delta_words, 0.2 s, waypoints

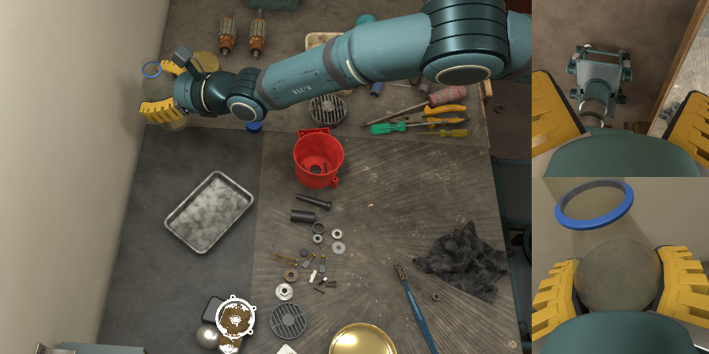R -191 744 591, -88 36 33, 29 -14 95, 58. L 649 612 0, 0 100 0, -100 0 7, 87. Camera 921, 0 87 49, 100 0 0

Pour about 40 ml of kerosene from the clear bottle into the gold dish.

R right 33 up 6 near 29 tipaway 7 ccw 2 tipright 3 close 6 L right 0 open 1
